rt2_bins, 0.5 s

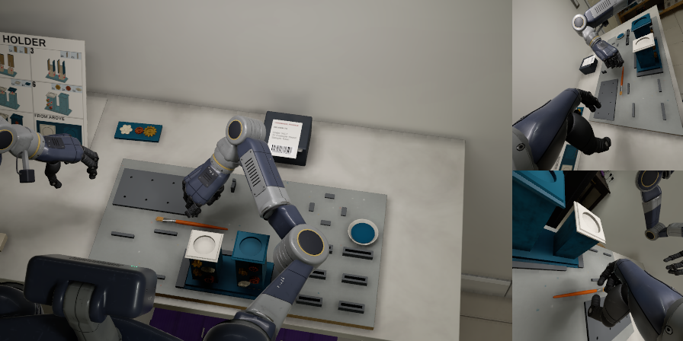R 533 -28 93, 8 18 -98, -81 59 5, 9, tips 17 29 106, 18 64 108, 6 43 75, -10 40 66, -22 39 60. L 484 243 221, 1 0 -100, -58 82 0, 60, tips 14 -9 124, 24 -84 125, 6 -84 125, -10 -40 66, -21 -39 60. Base. Camera -415 -357 1621, 57 12 -81, 18 -98 -2

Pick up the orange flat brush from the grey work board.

0 125 138 98 133 117 195 227 128 128 128 128 128 128 128 128 128 128 128 128 128 128 128 128 128 128 128 128 128 96 128 128 128 128 128 128 128 128 128 128 128 128 128 128 128 128 128 128
